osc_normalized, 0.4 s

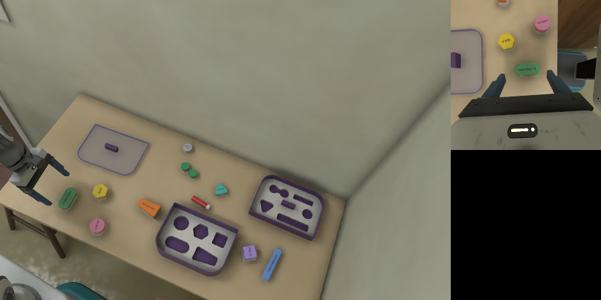R 388 127 75, 10 -48 -87, -98 -19 0, 89. Base. Camera 138 -457 1140, 49 18 -85, 47 -88 9

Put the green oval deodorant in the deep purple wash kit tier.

[-0.003, -0.010, -0.037, 0.000, 0.007, 0.000, -0.62, 0.000, 0.000, 0.000]
